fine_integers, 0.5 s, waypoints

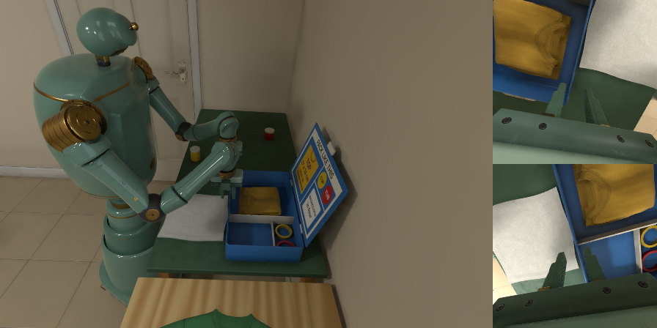R 463 -111 907, 5 11 -99, 100 -4 5, 31. L 458 59 908, 6 -10 -99, -100 -2 -6, 31. Base. Camera 502 -840 1597, 2 80 -59, 100 1 5
46305,-11058,90718,-22231,-21482,-1745,3112,45794,5918,90753,22146,-21814,1716,3103,0,0,0

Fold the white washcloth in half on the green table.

46228,-11191,90772,-22195,-21462,-1748,3112,45722,5797,90828,22189,-21881,1597,3103,-8210,-5593,-50
